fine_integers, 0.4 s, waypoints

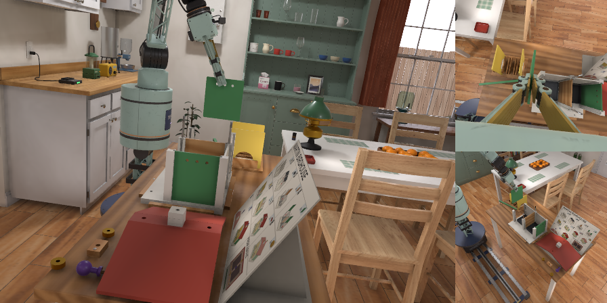R 475 -661 367, 43 1 -90, 0 -100 -1, 5. Base. Camera 594 -2062 496, -4 96 -28, 99 8 11
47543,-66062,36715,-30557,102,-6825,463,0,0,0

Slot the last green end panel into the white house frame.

45092,-71838,35898,-30696,170,-6866,1,1,6,0
